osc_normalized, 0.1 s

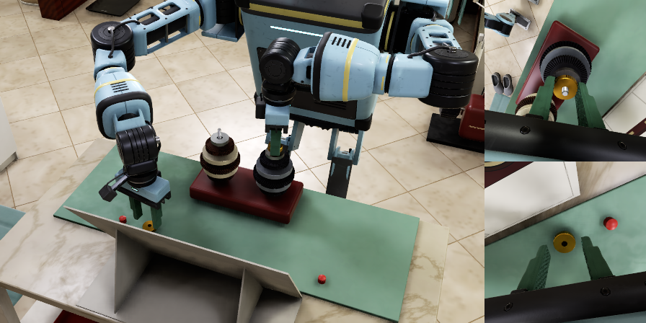R 588 -215 908, 0 -1 -100, -18 -98 1, 44. L 406 18 1048, 0 -1 -100, 96 29 0, 29. Camera 1331 299 1819, -71 -28 -65, -36 93 0

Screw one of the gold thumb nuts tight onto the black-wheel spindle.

[0.000, 0.000, 0.000, 0.000, 0.000, 0.000, 0.21, 0.000, 0.001, 0.000, -0.011, -0.005, -0.328, 0.62]
